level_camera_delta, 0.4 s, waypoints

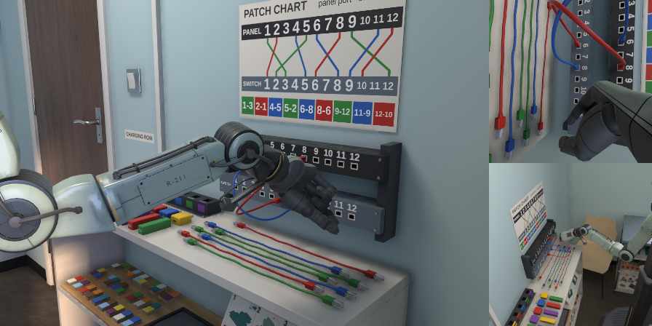R 170 283 789, 73 67 -16, 22 0 98, 13, tips 19 33 149, 21 79 150, 8 52 90, -14 48 80. Base. Camera 411, 0 20 98, 100 0 0

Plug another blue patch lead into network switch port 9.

R500558494501522486501t500499500i500500500m500500499r500500500 B500500500
